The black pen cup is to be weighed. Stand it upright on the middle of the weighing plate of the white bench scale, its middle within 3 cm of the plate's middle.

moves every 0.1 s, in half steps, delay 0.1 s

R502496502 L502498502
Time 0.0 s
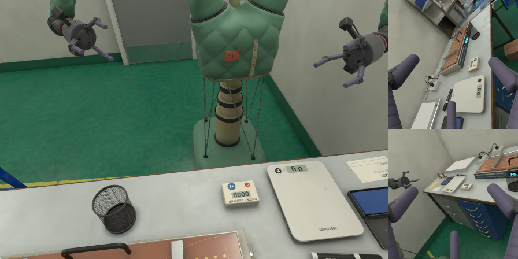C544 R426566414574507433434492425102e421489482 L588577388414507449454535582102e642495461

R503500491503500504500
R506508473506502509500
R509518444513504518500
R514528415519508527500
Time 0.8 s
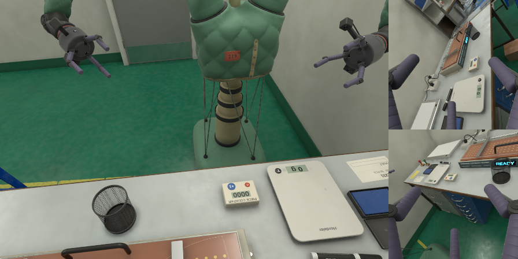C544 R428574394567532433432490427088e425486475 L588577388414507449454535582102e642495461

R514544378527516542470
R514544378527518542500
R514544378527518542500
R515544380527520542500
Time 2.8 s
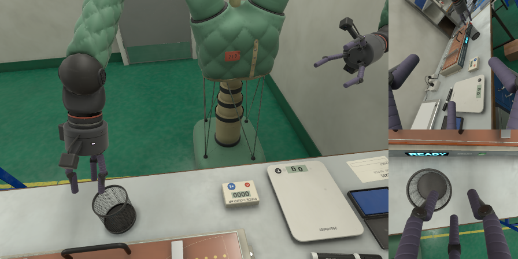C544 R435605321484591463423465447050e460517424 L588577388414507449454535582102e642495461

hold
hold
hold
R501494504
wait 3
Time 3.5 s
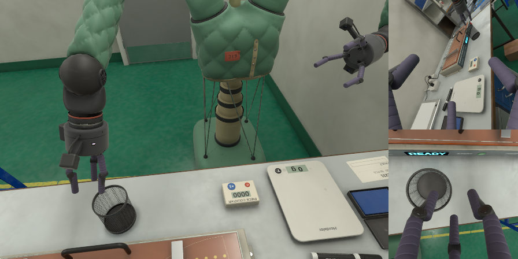C544 R435605321484591463423465447050e460517424 L589577388414507449454535582102e642495461

R501496504
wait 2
R498516502
R496540503
R496568501
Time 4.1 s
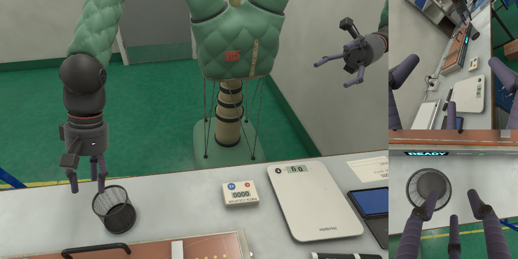C544 R434606321484591463423465447050e460517424 L589577388414507449454535582102e642495461

R498578500
R500572502
R500554502
R501530504
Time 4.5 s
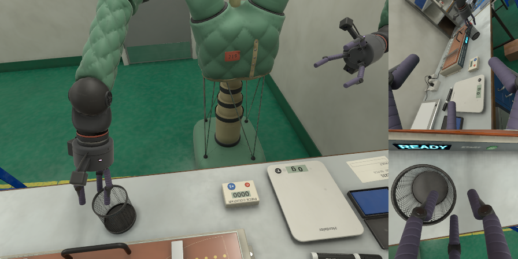C544 R434619321484592463423465447050e461527422 L588577388414507449454535582102e642495461

hold
R501502504
hold
hold
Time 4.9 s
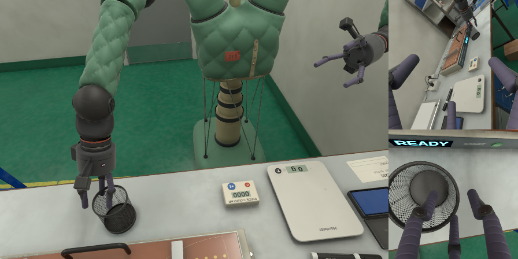C544 R434622321484591463423465447050e461530422 L588577388414507449454535582102e642495461

hold
R501496504500502500460
R501496504500502500460
R501496504500500500460
hold
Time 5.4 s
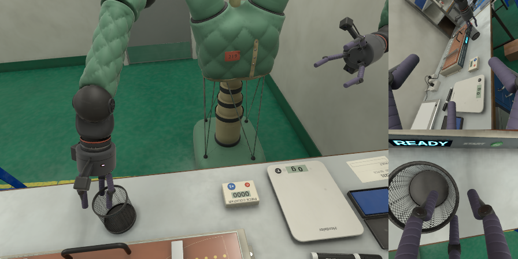C544 R434622321484592463423465447049e461530422 L588577388414507449454535582102e642495461

R500496502498500500462
hold
hold
R501494504500500500500
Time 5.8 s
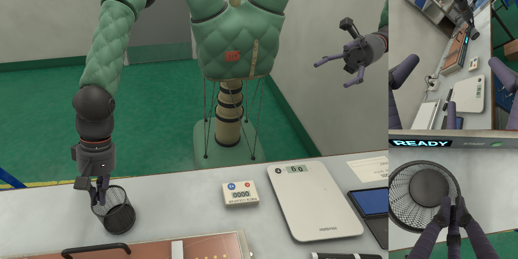C544 R434622321484591463423465447009e461530422 L588577388414507449454535582102e642495461

R505486503
R511470502500498500500
R533450501500496500500
R561436500500492500500
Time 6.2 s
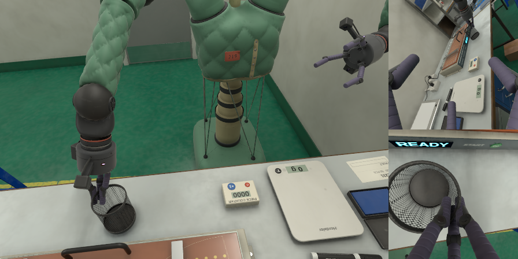C544 R435620321484591463423465447008e461529422 L588577388414507449454535582102e642495461

R593440501500486500500
R622458500500482500500
R638478499500480500500
R646490500500478500500
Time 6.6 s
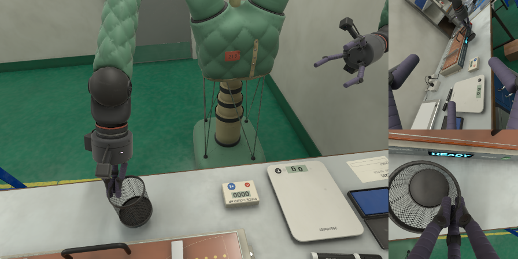C544 R449612320486591461427464441008e465518422 L589577388414507449454535582102e642495461

R646494502500478498500
R647494504500478498500
R647496504500478498500
R649496504500478500500
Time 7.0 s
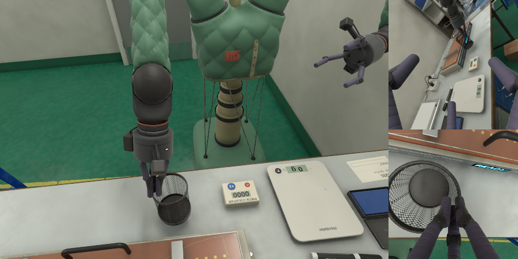C544 R473612319491591460435465433008e474514421 L589577388414507449454535582102e642495461

R649496504500478500500
R649496506500478500500
R647496506500478498500
R645494506500478498500
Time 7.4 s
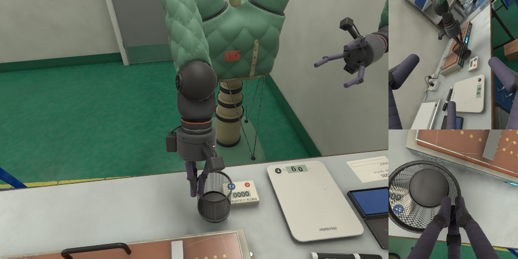C544 R498612319496591460444465425008e484513420 L589577388414507449454535582102e642495461

R645496506500478498500
R645498506500478500500
R647496506500478500500
R647498508500478498500
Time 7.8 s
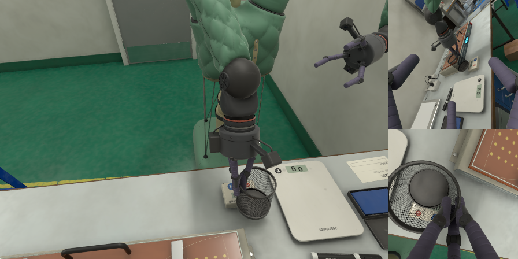C544 R521611319501592460453465419008e496514419 L589577388414507449454535582102e642495461

R643496507498478498500
R637496508498480498500
R623500508500482498500
R607508507500484498500
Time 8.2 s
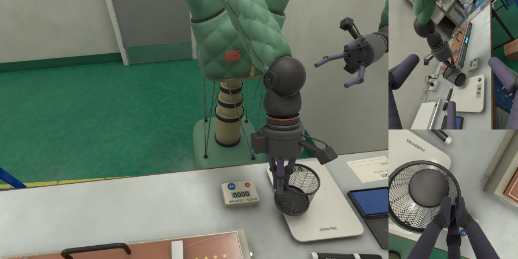C544 R545612320506591460463465414008e509518419 L589577388414507449454535582102e642495461

R582516507500488498500
R558520505498492498500
R533516505498494500500
R515508504
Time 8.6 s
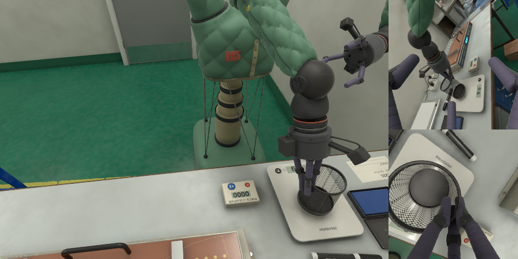C544 R559615320509591460469465412008e519526419 L589577388414507449454535582102e642495461

R505500503500498500500
hold
hold
hold
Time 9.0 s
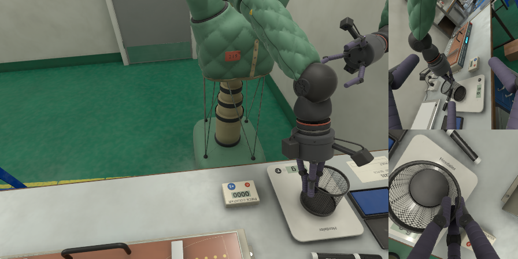C544 R560616320509591461470465411008e520528419 L589577388414507449454535582102e642495461

hold
hold
R497494505
R495494505
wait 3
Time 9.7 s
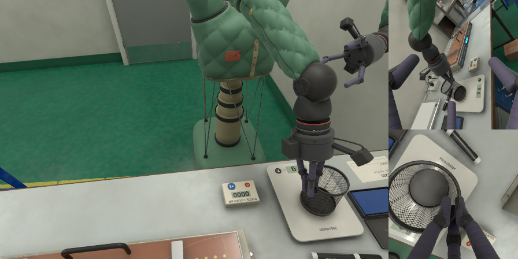C544 R560616320509591461470465411008e520528419 L589577388414507449454535582102e642495461

hold
R498496502
R498500502
R498502502
R497504505
R497504505
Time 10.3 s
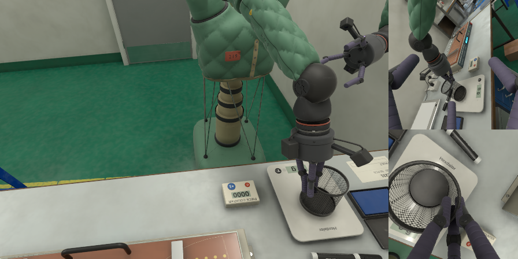C544 R560616320509591461470465411008e520528419 L589577388414507449454535582102e642495461

R497504505
R496504503
R498506502
R497496505
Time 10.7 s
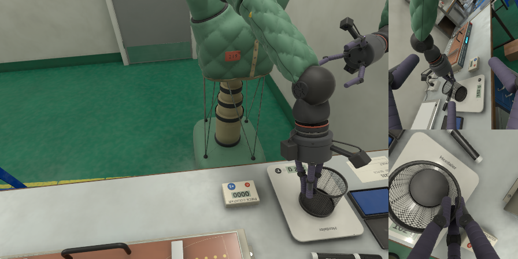C544 R560617320509591461470465411008e520529419 L589577388414507449454535582102e642495461

R499496504
hold
hold
hold
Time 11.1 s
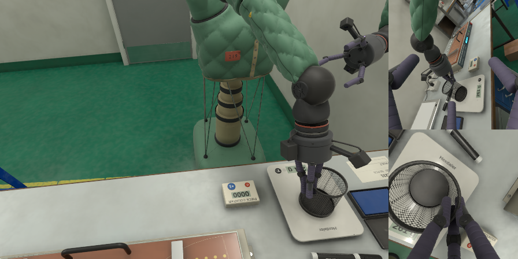C544 R560617320509591461470465411008e520529419 L589577388414507449454535582102e642495461

hold
R496496503500500498528
hold
hold
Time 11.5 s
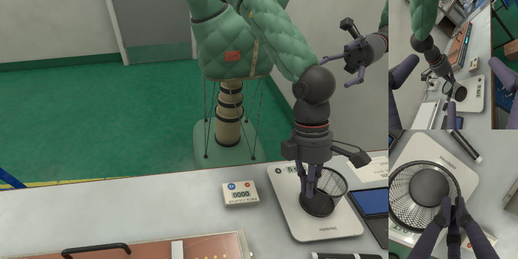C544 R560617320509591461470465411008e520529419 L589577388414507449454535582102e642495461

hold
hold
hold
hold
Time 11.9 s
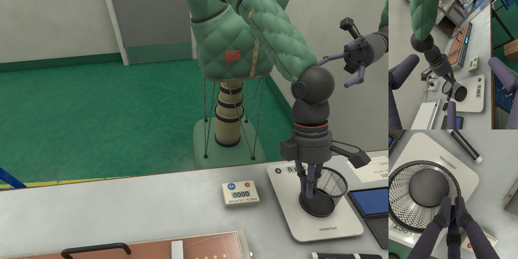C544 R560617320510591461470465411008e520529419 L589577388414507449454535582102e642495461

hold
hold
hold
R499492504
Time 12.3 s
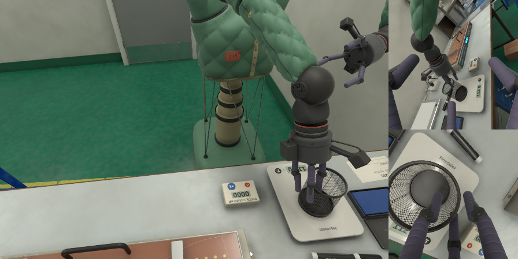C544 R560617320510591461470465411036e520529419 L589577388414507449454535582102e642495461

R496472511
R495448517
R489414532
R486394549
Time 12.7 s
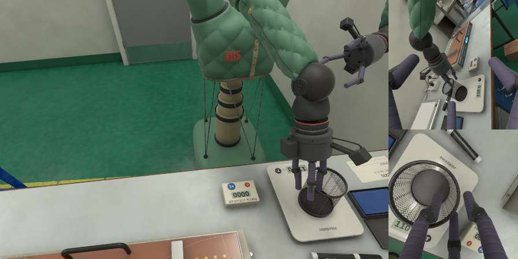C544 R559615321510591460470465411036e519525419 L589577388414507449454535582102e642495461

R483384566
R479388581
R476400589
R475414591
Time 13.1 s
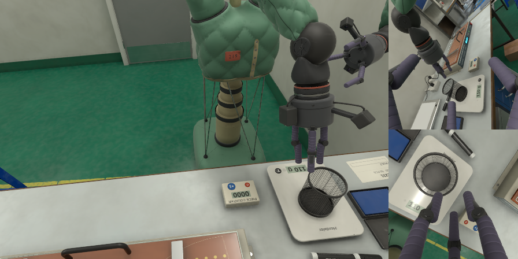C544 R558598330510591460470464412036e513504424 L589577388414507449454535582102e642495461

R477436579
R482456562
R490476536
hold
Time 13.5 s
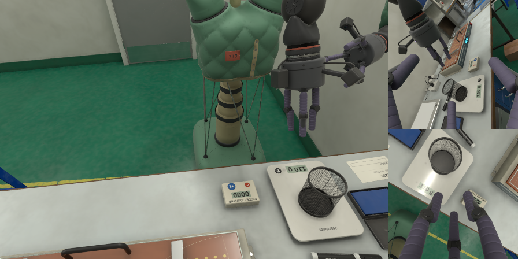C544 R554586343510591460470464412036e507487432 L589577388414507449454535582102e642495461

R497494507
hold
hold
R496496503
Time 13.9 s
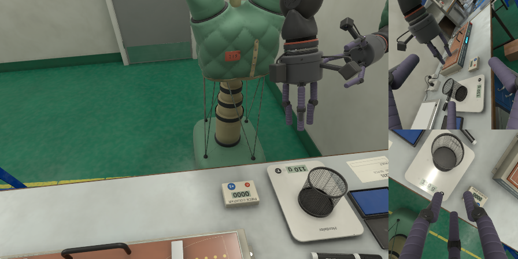C544 R554585345510591460470465411036e507485434 L589577388414507449454535582102e642495461

hold
hold
hold
hold
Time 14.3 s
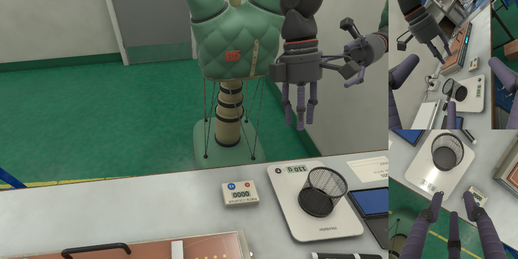C544 R554585345510591461470465411036e507485434 L589577388414507449454535582102e642495461

hold
hold
hold
hold
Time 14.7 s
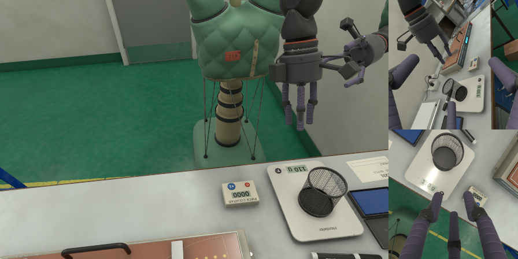C544 R554585345510591461470465411036e507485434 L589577388414507449454535582102e642495461

done
